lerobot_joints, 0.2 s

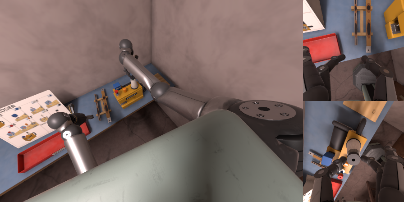R joints 51 -6 -19 54 40 -108 118, 694 -130 278, 0 0 -100, -76 -65 0, 35, tips 0 -27 144, 23 82 144, 0 26 147, -23 81 144. L joints -1 -5 6 116 15 -91 62, 526 266 202, 41 -4 -91, -10 -99 0, 40, tips 0 30 145, 23 -102 129, 0 -28 146, -23 -103 129. Torso joints 932. Base. Camera 118 -28 843, 47 -22 -85, -41 -91 0
{"right_j1.pos": 50.8, "right_j2.pos": -5.8, "right_j3.pos": -19.1, "right_j4.pos": 53.9, "right_j5.pos": 40.0, "right_j6.pos": -107.9, "right_j7.pos": 117.6, "right_grip.pos": 28, "right_thumb_x.pos": 0.0, "right_thumb_y.pos": -27.2, "right_thumb_z.pos": 144.5, "right_index_x.pos": 23.0, "right_index_y.pos": 81.5, "right_index_z.pos": 144.0, "right_middle_x.pos": 0.0, "right_middle_y.pos": 25.7, "right_middle_z.pos": 146.6, "right_ring_x.pos": -23.0, "right_ring_y.pos": 80.7, "right_ring_z.pos": 144.4, "left_j1.pos": -1.0, "left_j2.pos": -5.5, "left_j3.pos": 6.5, "left_j4.pos": 116.0, "left_j5.pos": 14.8, "left_j6.pos": -90.7, "left_j7.pos": 61.7, "left_grip.pos": 32, "left_thumb_x.pos": 0.0, "left_thumb_y.pos": 29.6, "left_thumb_z.pos": 144.8, "left_index_x.pos": 23.0, "left_index_y.pos": -102.4, "left_index_z.pos": 129.2, "left_middle_x.pos": 0.0, "left_middle_y.pos": -28.3, "left_middle_z.pos": 146.4, "left_ring_x.pos": -23.0, "left_ring_y.pos": -102.6, "left_ring_z.pos": 129.1, "t1.pos": 931.7, "forward.pos": 0.0, "left.pos": 0.0, "turn_left.pos": 0.0}

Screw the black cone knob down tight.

{"right_j1.pos": 48.9, "right_j2.pos": -5.9, "right_j3.pos": -15.3, "right_j4.pos": 57.3, "right_j5.pos": 28.1, "right_j6.pos": -107.8, "right_j7.pos": 99.6, "right_grip.pos": 35, "right_thumb_x.pos": 0.0, "right_thumb_y.pos": -31.4, "right_thumb_z.pos": 144.4, "right_index_x.pos": 23.0, "right_index_y.pos": 93.5, "right_index_z.pos": 137.0, "right_middle_x.pos": 0.0, "right_middle_y.pos": 30.4, "right_middle_z.pos": 145.9, "right_ring_x.pos": -23.0, "right_ring_y.pos": 92.7, "right_ring_z.pos": 136.4, "left_j1.pos": -1.0, "left_j2.pos": -5.5, "left_j3.pos": 6.5, "left_j4.pos": 116.0, "left_j5.pos": 14.8, "left_j6.pos": -90.7, "left_j7.pos": 61.7, "left_grip.pos": 32, "left_thumb_x.pos": 0.0, "left_thumb_y.pos": 30.8, "left_thumb_z.pos": 144.7, "left_index_x.pos": 23.0, "left_index_y.pos": -102.9, "left_index_z.pos": 129.6, "left_middle_x.pos": 0.0, "left_middle_y.pos": -28.9, "left_middle_z.pos": 146.3, "left_ring_x.pos": -23.0, "left_ring_y.pos": -102.1, "left_ring_z.pos": 129.7, "t1.pos": 931.7, "forward.pos": -0.1, "left.pos": 0.0, "turn_left.pos": 0.0}
